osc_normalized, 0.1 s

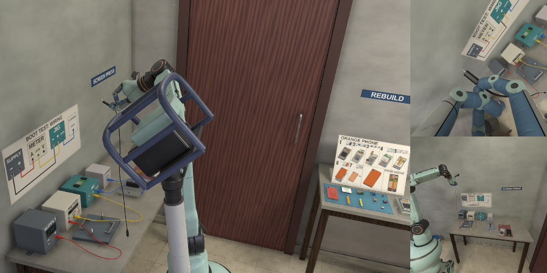R 358 -248 1467, 80 5 -59, -59 -5 -80, 12, tips 0 25 108, 7 4 141, -7 4 141. Base. Camera -250 989 2006, 17 -88 -43, -97 -22 8

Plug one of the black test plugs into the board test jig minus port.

[-0.004, 0.033, 0.000, 0.002, 0.009, 0.057, 1.00, 0.000, 0.000, 0.000, 0.000, 0.000, 0.000, 0.000, 0.000, 0.000, 0.000, 0.000, 0.000]
